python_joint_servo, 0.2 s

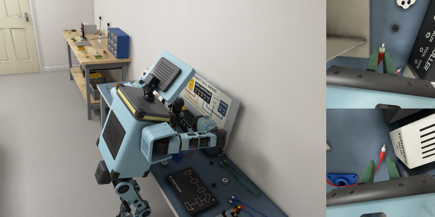R joints 109 17 -106 96 86 -67 -3, 474 -20 67, 9 10 -99, 99 -13 7, 30. L joints 122 36 -112 122 -88 73 -15, 387 141 116, 1 2 -100, 99 -14 0, 13. Torso joints 470. Base. Camera -494 -1056 1156, 46 72 -52, 87 -47 12
right.servo_j([1.910, 0.303, -1.856, 1.670, 1.496, -1.175, -0.055])
right.gripper.move(0.030)
left.servo_j([2.130, 0.625, -1.961, 2.121, -1.537, 1.278, -0.259])
left.gripper.move(0.013)
torso.move(0.470)
base.move(0.000, 0.000, 0.000)

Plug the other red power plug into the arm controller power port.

right.servo_j([1.903, 0.332, -1.886, 1.759, 1.341, -1.102, 0.323])
left.servo_j([2.131, 0.625, -1.960, 2.121, -1.536, 1.279, -0.259])
left.gripper.move(0.000)
